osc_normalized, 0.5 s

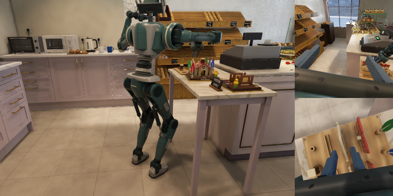R 567 -52 1000, 30 36 -88, 76 -65 0, 32. L 363 352 1353, 91 -39 -12, -41 -88 -24, 110. Base. Camera -1009 -1085 1226, 64 69 -34, 73 -68 -1

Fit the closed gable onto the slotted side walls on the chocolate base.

[0.073, 0.141, -0.038, 0.003, 0.005, 0.092, 0.43, 0.000, 0.000, 0.000, 0.000, 0.000, 0.000, -1.00, 0.000, 0.000, 0.000]
